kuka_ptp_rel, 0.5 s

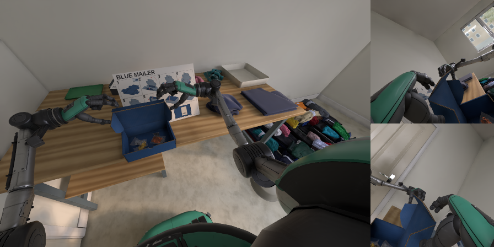R joints 37 16 -1 72 103 -85 -71, 551 -110 992, 8 79 -61, 16 59 79, 70, tips 15 5 125, 24 89 126, 6 90 125, -10 40 65, -21 39 59. L joints 35 16 0 75 102 -84 -70, 548 113 991, 10 -78 -61, -17 59 -79, 69, tips 15 -6 125, 24 -90 126, 6 -90 125, -10 -41 65, -22 -39 59. Torso joints 275. Base. Head -20 42. Camera 118 -29 1329, 63 -25 -74, -34 -94 3

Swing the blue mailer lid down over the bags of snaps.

R: PTP_REL {A1 -2.32, A2 -1.84, A3 -0.98, A4 2.48, A5 -1.03, A6 1.56, A7 -2.23}
R: GRIP(75.5)
R: SET_thumb({thumb_x -0.1, thumb_y -0.6, thumb_z 0.2})
R: SET_index({index_x 0.0, index_y -0.1, index_z -0.5})
R: SET_middle({middle_x 0.0, middle_y -0.1, middle_z 0.0})
R: SET_ring({ring_x 0.0, ring_y 0.0, ring_z -0.3})
R: SET_little({little_x 0.2, little_y 0.3, little_z 1.3})
L: PTP_REL {A1 -2.20, A2 -1.67, A3 -1.06, A4 2.60, A5 -1.10, A6 1.49, A7 -2.02}
L: GRIP(76.6)
L: SET_thumb({thumb_x -0.4, thumb_y 2.0, thumb_z 0.0})
L: SET_index({index_x -0.1, index_y 0.3, index_z -0.4})
L: SET_middle({middle_x 0.0, middle_y -0.5, middle_z 0.2})
L: SET_ring({ring_x 0.0, ring_y 0.0, ring_z -0.3})
L: SET_little({little_x 0.9, little_y 0.0, little_z -0.3})
